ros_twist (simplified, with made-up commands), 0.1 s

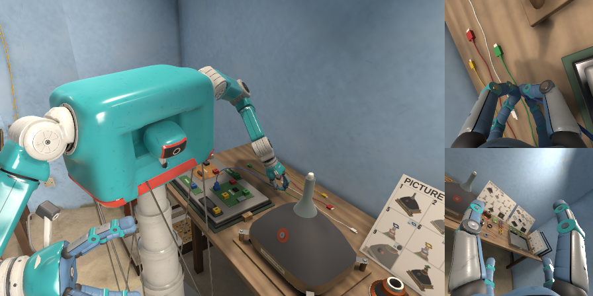R 439 -319 454, 53 84 -7, 85 -53 1, 126, tips 0 -73 123, 72 0 123, 0 72 123, -72 0 123. L 222 507 47, 41 26 -88, 11 -97 -24, 0, tips 0 9 118, 5 0 116, 0 -5 116, -23 0 124. Base. Camera 742 -454 801, -59 65 -47, 74 67 0

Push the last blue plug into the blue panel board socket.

right_twist: {linear: {x: 0.000, y: 0.000, z: 0.000}, angular: {x: 0.00, y: 0.00, z: 0.00}}
right_gripper: {position: 0.126}
right_thumb: {thumb_x: 0.000, thumb_y: 0.000, thumb_z: 0.000}
right_index: {index_x: 0.000, index_y: 0.000, index_z: 0.000}
right_middle: {middle_x: 0.000, middle_y: 0.000, middle_z: 0.000}
right_ring: {ring_x: 0.000, ring_y: 0.000, ring_z: 0.000}
left_twist: {linear: {x: 0.009, y: 0.020, z: -0.078}, angular: {x: 0.78, y: -0.33, z: 0.13}}
left_gripper: {position: 0.000}
left_thumb: {thumb_x: 0.000, thumb_y: 0.000, thumb_z: 0.000}
left_index: {index_x: 0.000, index_y: 0.000, index_z: 0.000}
left_middle: {middle_x: 0.000, middle_y: 0.000, middle_z: 0.000}
left_ring: {ring_x: 0.000, ring_y: 0.000, ring_z: 0.000}
cmd_vel: {linear: {x: 0.000, y: 0.000}, angular: {z: 0.00}}
